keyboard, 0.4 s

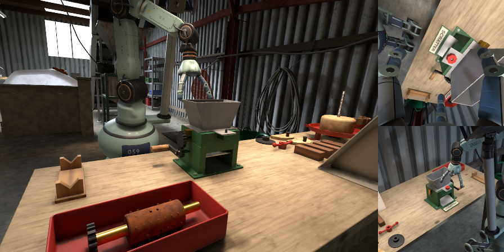R 8 65 828, 7 99 -13, 51 -15 -85, 142, tips 0 -82 146, 72 43 146, -71 41 146. Base. Camera 314, 1 22 97, 100 -5 0

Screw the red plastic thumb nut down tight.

> a27 r68 s2 i4 q17 j4
